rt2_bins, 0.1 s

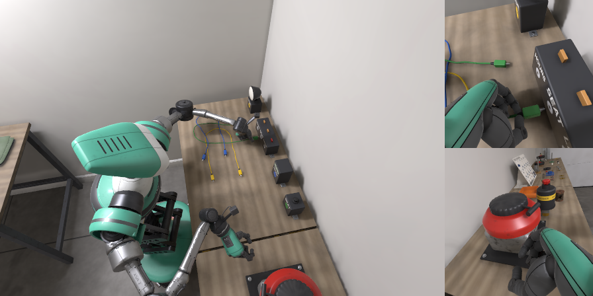R 571 -200 172, 69 19 -70, 26 -97 0, 7, tips 18 31 106, 18 63 108, 6 44 74, -10 40 66, -22 39 60. L 565 427 26, 53 -17 -83, 37 -84 40, 0, tips 17 -37 106, 19 -53 108, 7 -45 62, -10 -43 56, -22 -42 51. Base. Camera 486 -468 1185, -6 58 -81, 100 9 0

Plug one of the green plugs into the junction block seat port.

0 128 128 128 128 128 128 235 128 128 128 128 128 128 128 128 128 128 128 128 128 128 128 130 128 128 127 127 128 255 128 128 128 128 128 128 128 128 128 128 128 128 128 128 128 128 128 128
